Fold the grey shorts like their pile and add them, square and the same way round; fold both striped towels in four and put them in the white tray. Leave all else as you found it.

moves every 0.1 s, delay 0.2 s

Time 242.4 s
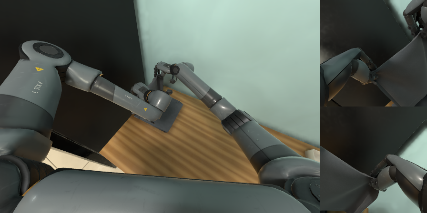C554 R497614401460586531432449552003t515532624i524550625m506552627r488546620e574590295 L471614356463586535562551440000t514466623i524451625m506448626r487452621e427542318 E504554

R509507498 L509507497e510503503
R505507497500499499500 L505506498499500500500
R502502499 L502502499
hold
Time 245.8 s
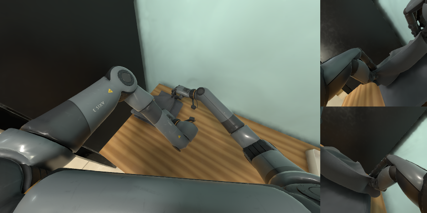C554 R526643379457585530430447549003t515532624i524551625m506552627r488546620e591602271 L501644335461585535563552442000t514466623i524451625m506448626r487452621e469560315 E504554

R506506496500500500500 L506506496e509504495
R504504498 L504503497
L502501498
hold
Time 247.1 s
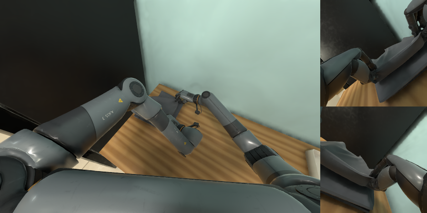C554 R533651375456584531431446549003t515532624i524551625m506552627r488546620e591604266 L507651331461585536563552442000t514466623i524450625m506448626r487452621e475566310 E504554

R509508495 L508508495e503512494
R509508495 L509508495499501499500e504511494
R508508495501499501500 L508508495499501499500e504510494
R508509495 L508508494500502499500e504510494
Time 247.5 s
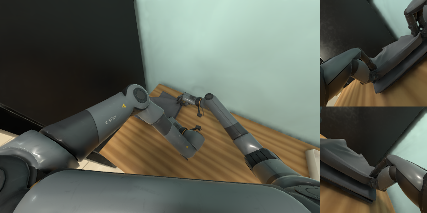C554 R536654374456584532432446549003t515532624i524551625m506552627r488546620e591605265 L510654329462585536561553441000t514466623i524450625m506448626r487452621e477569308 E504554

R508508495 L508508495e504510494
R507507496500500500500 L506507496e503508495
R506506497 L505505497499501500500e502505496
hold
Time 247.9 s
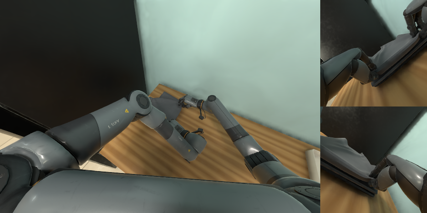C554 R539657372454583532432444547004t515531624i524551625m506552627r488545620e591606263 L514657327463585537561552440001t514466623i524450625m506448626r487452621e478574306 E504554

R503505499 L502503499i498526486
hold
hold
hold
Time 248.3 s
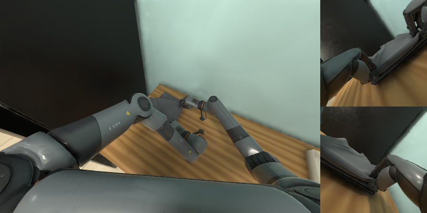C554 R541658371454582533432443547004t515531624i524551625m506552626r488544619e591606263 L515658327463585537560552440001t514466623i524450625m506448626r487451621e479575305 E504554

hold
hold
hold
hold
hold
hold
hold
hold
hold
Rm500483491
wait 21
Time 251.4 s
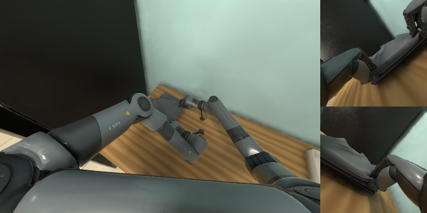C554 R541658371454582533432443547004t515531624i524551625m506552626r488544619e591606263 L515658327463585537560552440001t514466623i524450625m506448626r487451621e479575305 E504554

hold
hold
hold
hold
hold
hold
hold
hold
hold
hold
R501504500
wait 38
R499503500 L498502501
R498503501 L497501501
R496502501 L496500502
R494501502 L494500502
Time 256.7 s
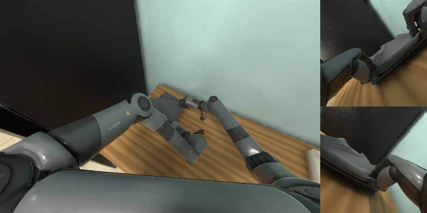C554 R540657371454583533432444547004t515531624i524551625m506552626r488544619e591606263 L515658327463585537560552439001t514466623i524450625m506448626r487452621e478575306 E504554

R494500502 L493499502
R493499502 L493498503e496494505
R493500502 L494499503e498494504
R494500502 L495500502e498497502
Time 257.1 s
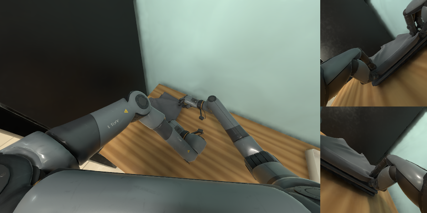C554 R539657372454583533432444547003t515531624i524551625m506552626r488544619e591606263 L513657327464586537560552439000t514466623i524450625m506448626r487452621e477574307 E504554

L496500501e498498501
R497501501
R498501500
hold
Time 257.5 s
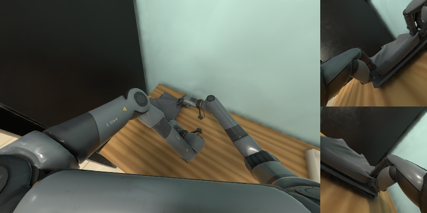C554 R537656372454583532432444547003t515531624i524551625m506552626r488544619e590606264 L511656327464586536560551439000t514466623i524450625m506448626r487452621e476572308 E504554

hold
hold
hold
hold
L499501501
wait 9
R498500502 L499500501
R497499502t506537483i498480490m500488493r500502500 L498499502t507465483i498519490m500511493r500497500
R497499502t504517494i500498498m500503498r499511501 L497498503t504485494i500499499m500496497r499492500
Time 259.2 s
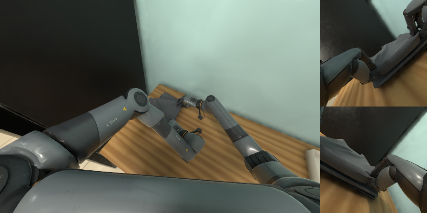C554 R537656372454583532432444547003t515531624i524551625m506552627r488544619e590606264 L511656328464586536560552439000t514466623i524450625m506448626r487452621e476572308 E504554

R497499502t502496499i502516500m500515498r498522502 L497499503t503506500i502484501m500485499r498482500
R497498503t502490500i502519500m500515499r498524501 L497499502t502513501i502480500m500481500r498480500
R497498502t502486501i502521499m500516498r498521500 L498498502t502517501i502480498m500484499
R497498502t501488500i501511499m500509499r499510500 L498498502t501515501i501489499m500492500
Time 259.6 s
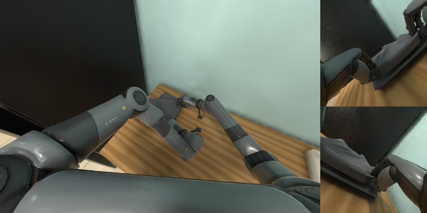C554 R536656373454583532432444547011t516533623i525559625m506561625r486559621e590606264 L510655328464586536560551439008t516465622i524442625m506439625r486440621e475571309 E504554

R497498501t501492500i500503500m500504500r500502500 L498499502t501508500i500497500m500499500
R498498501i500498500m500499500 L498499502t500501500m500501500
R499498501t500498500 L499498501t499497500
R501499500t500501500m500499500 L503499499t499496500
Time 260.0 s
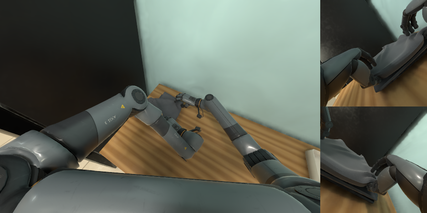C554 R535655373454583532432444547037t517519623i526573624m506572624r485573621e590606265 L509655329464586536560551439038t517481624i526427624m506427625r485429621e474571309 E504554

R504500497t500502500i500499500 L508500496e509500496
R508500494t500504500 L514499491t500498500e514497494
R512499493t499505500 L518498489e518499491
R513499492 L517498490e516499491
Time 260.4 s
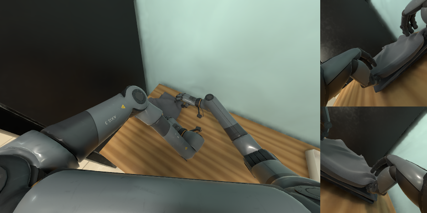C554 R536654373454583532432444547037t517518623i526571625m506571625r485571621e591606263 L512654328464586536560551439033t516478624i526429625m506429624r485429621e478570308 E504554

R513499492 L513498491500501499500e511499494
R513499493t500501500 L508498494498503498500e502498500
R511498493499501499500 L505496496497504497500e494496505
R510497492498502498500 L503495498496505497500e490497507
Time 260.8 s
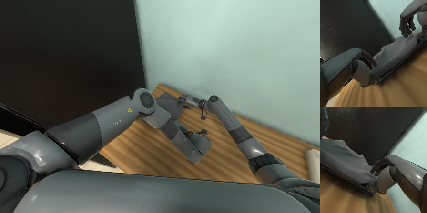C554 R542654369455583532432444547032t517522623i526571625m506571625r485571621e594605260 L518653324465586536560551438033t517478624i526429625m506429624r485429621e482569305 E504554

R511495492498502497500 L503494498496506497500e488496508
R510492493498503497500 L502492498496506497500e488496508
R510490493497503497500 L502491499496505497500e488495508
R509488493497503497500e517488493 L501491499496505496500e488492509
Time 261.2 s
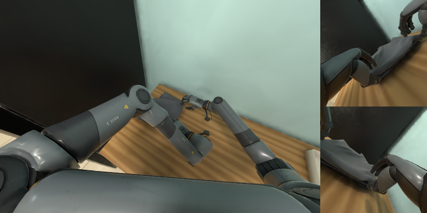C554 R547652366458585531432448551032t517522623i526571625m506571625r485571621e599603255 L520651323472590534557544431033t517478624i526429625m506429624r485429621e477568309 E504554

R510487492497503497500 L500489500496506496500
R513484489497504496500 L501487505495508497500
R516480486497506496500 L503485509493511497500
R517478484496506496500 L502484510492512497500
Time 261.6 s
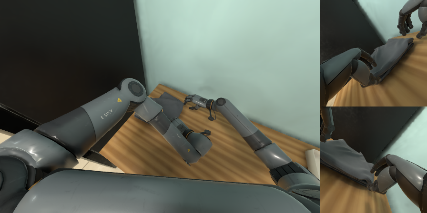C554 R552646362464589529432454557032t517522623i526571625m506571625r485571621e607597251 L521647322479593530552536423033t517478624i526429625m506429624r485429621e472562313 E504554

R517479484496506496500 L500485509492512497500
R516480486496507496500 L498485508491513497500
R514482486496507496500 L497485508491513497500
R512485488496506496500 L496486507492512497500
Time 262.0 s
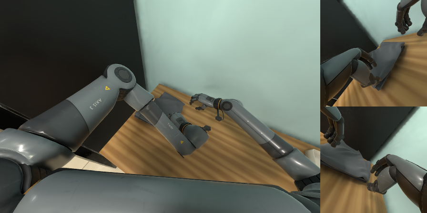C554 R560637356473592527435461566032t517522623i526571625m506571625r485571621e615589243 L522640326488597521538524411032t517478624i526429625m506429624r485429621e462552318 E504554

R510488489496506497500 L495488506492512497500
R509489490496507497500e502496494 L494489506492512497500e473479503
R509491490495508497500e503496489 L493489506492512497500
R508492491496509498500e502496489 L492489506493512498500
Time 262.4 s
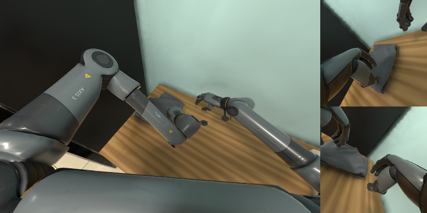C554 R565631351479595525440468573032t517522623i526571625m506571625r485571621e618585238 L521635329495599511523512403032t517478624i526429625m506429624r485429621e453546320 E504554

R507492491496509498500e501498490 L490490505494511498500
R507492491495508498500 L487491505497509499500
R507493491495508498500 L483492506499509500500
R507493492496508498500 L477492506500509500500
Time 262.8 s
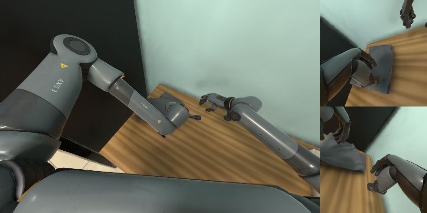C554 R569627346487597520450476583032t517522623i526571625m506571625r485571621e619583232 L517630331500600500504500400032t517478624i526429625m506429624r485429621e438536319 E504554

R506494492496508498500 L470492507500508500500
R505493492496508498500 L465493507500508500500e460485487
R504494492495509498500 L460494507500509500500e458484482
R504495493496508498500 L456493507500509500500
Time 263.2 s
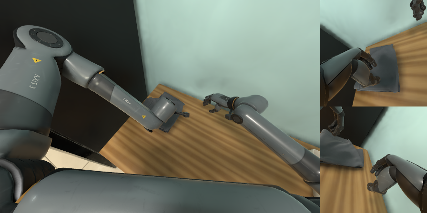C554 R572624342491598516459482590032t517522623i526571625m506571625r485571621e619583230 L507626333500600500492500400032t517478624i526429625m506429624r485429621e427532317 E504554

R504496494496508498500 L452494508500509500500
R502496494495508498500 L451495507500508500500
R502496494495508498500 L450495507499508501500
R501497495496507498500 L450496506499507501500e457500455
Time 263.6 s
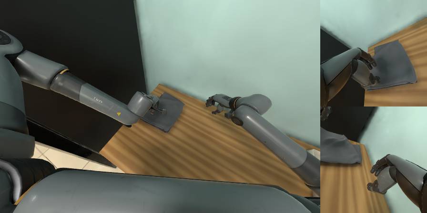C554 R574622339495599509473490596032t517522623i526571625m506571625r485571621e619584229 L486624337500600501476501403032t517478624i526429625m506429624r485429621e401527302 E504554

R501498496497506499500 L452496506500506500500e460506452
R501499497497506499500 L456497505500506500500e470504456
R500499498497505499500 L461498505500506500500e479501463
R499500498498504499500 L467499504500504500500e485501470
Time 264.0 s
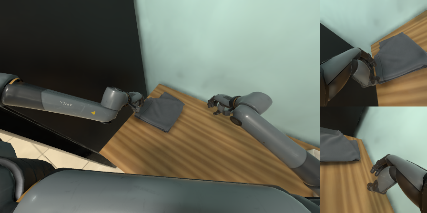C554 R575621336498600504482495598032t517522623i526571625m506571625r485571621e619584229 L467621340500600500467500406032t517478624i526429625m506429624r485429621e387527286 E504554

R499500499498503499500 L474499504500503500500e490500477
R500500499498502499500 L482499503500502501500
L489499501500501501500
R500500500500501500500 L496499500
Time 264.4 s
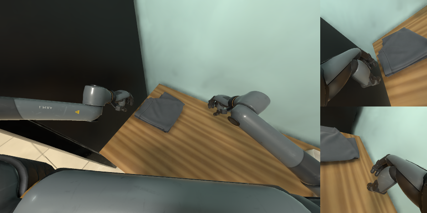C554 R575621336499600501488499599032t517522623i526571625m506571625r485571621e619585231 L453621342501600500460501408032t517478624i526429625m506429624r485429621e380527273 E504554

L499500500
hold
hold
hold
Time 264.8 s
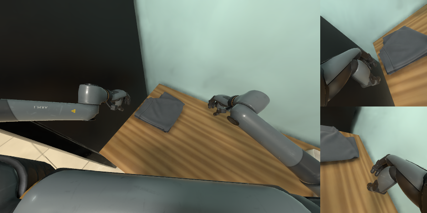C554 R574621335500600500490500600032t517522623i526571625m506571625r485571621e618585231 L449620342500600500459500409032t517478624i526429625m506429624r485429621e379527270 E504554

hold
hold
R500500501
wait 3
B499500502
B497500509
